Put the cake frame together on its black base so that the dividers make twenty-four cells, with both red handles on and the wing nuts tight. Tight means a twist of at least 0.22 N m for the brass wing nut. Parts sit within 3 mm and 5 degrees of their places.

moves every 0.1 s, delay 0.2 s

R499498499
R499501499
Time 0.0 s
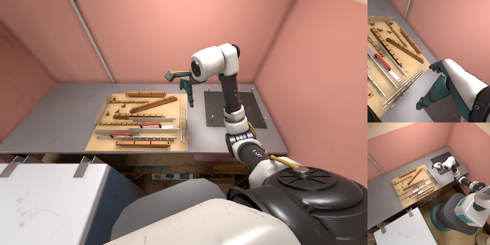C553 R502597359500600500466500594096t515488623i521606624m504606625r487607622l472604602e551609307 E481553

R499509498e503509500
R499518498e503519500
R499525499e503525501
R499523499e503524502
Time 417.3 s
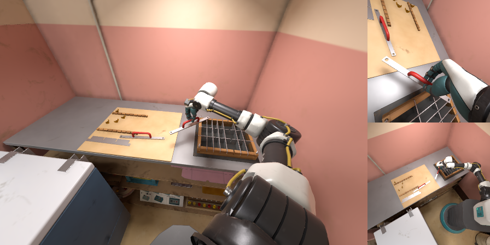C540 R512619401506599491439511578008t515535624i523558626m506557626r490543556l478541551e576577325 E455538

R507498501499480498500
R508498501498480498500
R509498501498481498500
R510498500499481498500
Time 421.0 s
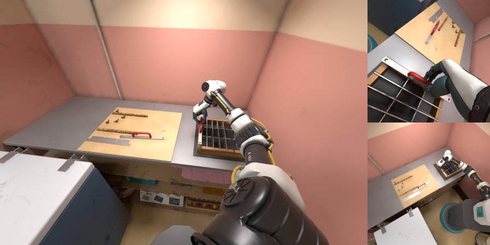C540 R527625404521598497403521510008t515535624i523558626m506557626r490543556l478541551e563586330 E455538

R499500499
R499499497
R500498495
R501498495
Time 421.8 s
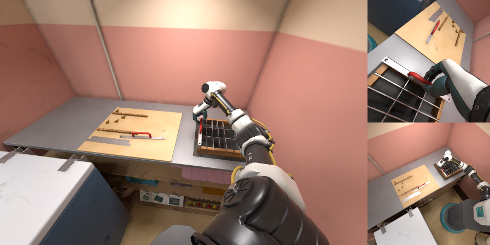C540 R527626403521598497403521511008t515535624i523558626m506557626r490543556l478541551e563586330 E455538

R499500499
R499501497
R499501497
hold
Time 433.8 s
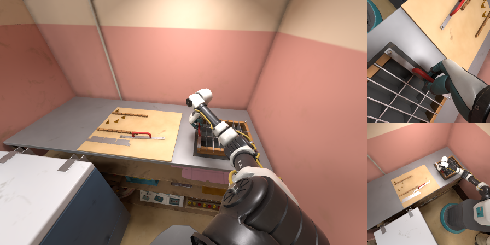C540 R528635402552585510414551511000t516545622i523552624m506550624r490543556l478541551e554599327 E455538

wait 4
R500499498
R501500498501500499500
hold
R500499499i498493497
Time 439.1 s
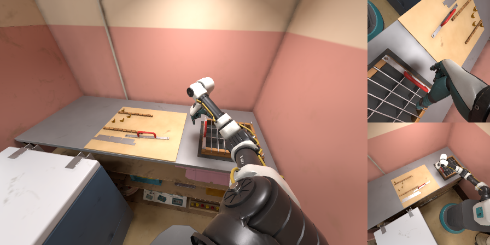C540 R527621402552585511415551512071t515488623i515603625m506543575r490540566l479539560e556593329 E454538

B529517570
B528516568
B526515562
B522512552
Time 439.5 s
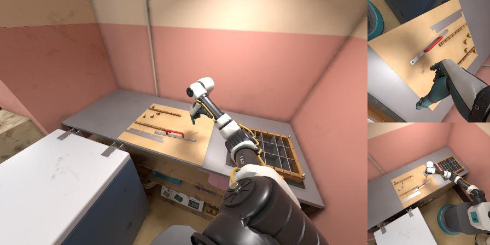C540 R528621402552585510415551512071t515488623i515603625m506543575r490540566l479539560e559594327 E455538

B515509538
B508505521
hold
hold
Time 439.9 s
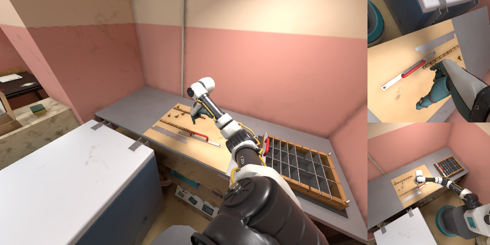C540 R529621402553584510415552512071t515488623i515603625m506543575r490540566l479539560e558593329 E455538

hold
hold
hold
R497498499
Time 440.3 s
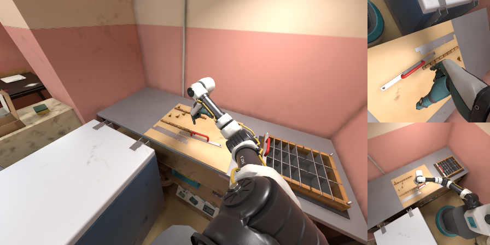C540 R528621402552585510415551512071t515488623i515603625m506543575r490540566l479539560e555593330 E455538

hold
hold
hold
hold
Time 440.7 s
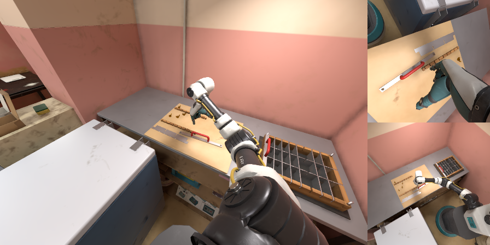C540 R528621402552585510415551512071t515488623i515603625m506543575r490540566l479539560e555594330 E455538

R493498500500508502500t500510501i500494501
R487498501500516504500t500516501i500488501
R483498502500519506500t500514498i500490500
R483498502500519506500t500511493i500494498
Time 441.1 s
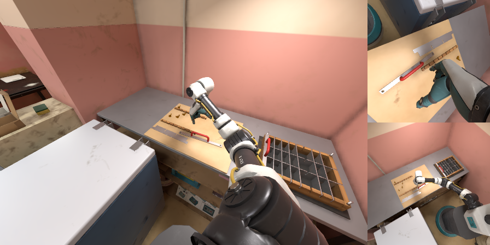C540 R526621403551586506415549518062t515494624i515598626m506543575r490540566l479539560e553594330 E455538

R484497502501520505500t501511486i500492489
R484498501501520505500t500509486i500489483
R485498501502520505500t500505499i500496497m500500499r500500499
R485498501502520505500t500500499i500500496r500501500
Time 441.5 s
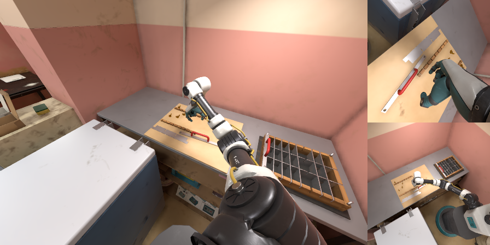C540 R519621403544589493420543541036t516512614i515583619m506543575r490540566l479539560e548596331 E455538

R485497502502520505500t500501498i500499499
R484497501502519505500t500506495i501493495m500500498r500500498l500501498
R484498501503519505500t500510496i501490497m500500497r500500497l501500497
R484498500504520505500t500498501i500502500m500500501r500500501l500500501
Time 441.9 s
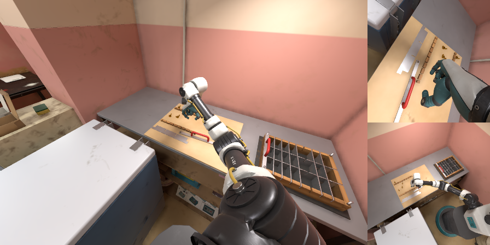C540 R513621404534593484432536563032t516515610i515579613m506544574r490541566l479539560e544597331 E455538

R485498500504520505500t500501498i500499496m500500501r499500500l500500501
R485497501504519504500t500494499i500505497m500500502r500500502l500500502
R484498501504519504500m500500501r500500501
R484498500504519503500
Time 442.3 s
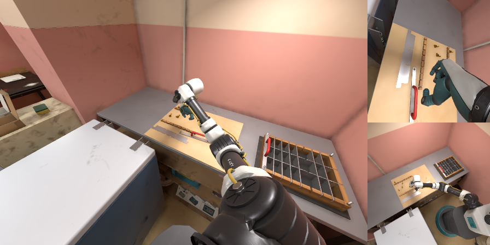C540 R506621405522595480450529582025t516519608i516575609m506543573r490540565l479539559e541600330 E455538

R484498500504520503500t500499500
R484498500505520503500
R485498500505520503500
R484498499505519502500
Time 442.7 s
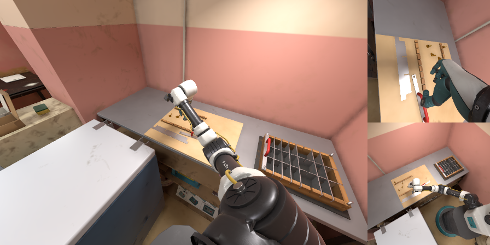C540 R499621406512597481474522594031t516515607i516579608m506543574r490540566l479539560e534604329 E455538

R484498499505519501500
R484498499506519501500
R484498500506520501500
R484498500506520501500
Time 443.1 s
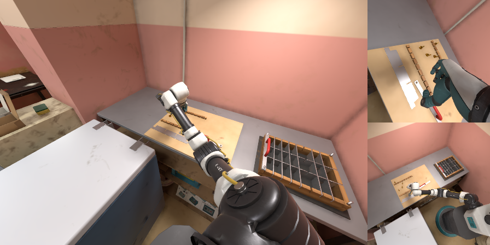C540 R492621406504599487503513599031t516515607i516579608m506543574r490540566l479539560e522608326 E455538

R484498499505519500500
R484499499505519500500
R483503499506519500500
R484509499506519499500
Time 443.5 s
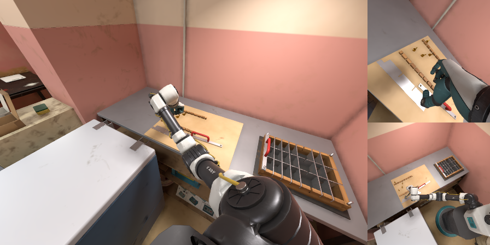C540 R486621407500600493527507596031t516515607i516579608m506543574r490540566l479539560e513608324 E455538

R488520499504514499500
R493530499502508500500
R498535499501503500500
R501535499
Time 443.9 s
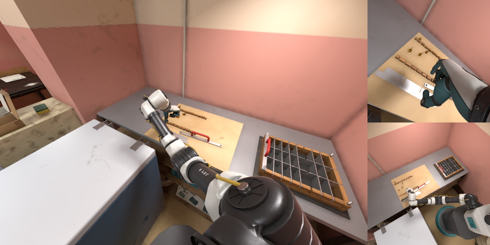C540 R480627408500600499549501587031t516515607i516579608m506543574r490540566l479539560e503608320 E455538

R501535499
R500532498
R499520498
hold
